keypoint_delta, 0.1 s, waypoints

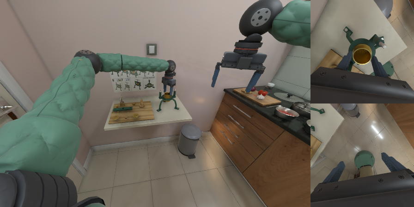R 298 171 383, 0 100 0, 91 0 -41, 110. L 103 398 772, 0 100 0, 64 0 -77, 58. Camera 534, 0 55 83, 100 0 0

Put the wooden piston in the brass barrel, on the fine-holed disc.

R501500500499500500499501500 L500500500500501500500500500
